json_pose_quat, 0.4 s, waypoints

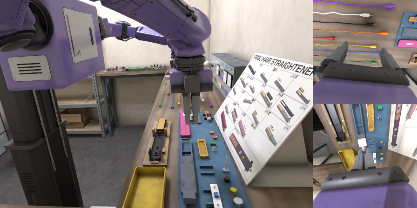R 456 -188 148, 1 0 -100, 100 2 1, 8. L 456 386 121, 16 -2 -99, -15 -99 0, 94. Base. Camera 423 -661 348, -10 94 -32, 99 9 -7
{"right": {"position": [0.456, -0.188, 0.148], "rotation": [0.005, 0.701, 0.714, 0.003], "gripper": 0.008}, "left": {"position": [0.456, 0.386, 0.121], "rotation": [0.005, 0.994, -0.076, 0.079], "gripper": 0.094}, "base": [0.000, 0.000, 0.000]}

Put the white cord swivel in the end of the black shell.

{"right": {"position": [0.358, -0.190, 0.153], "rotation": [0.003, 0.711, 0.703, 0.000], "gripper": 0.000}}
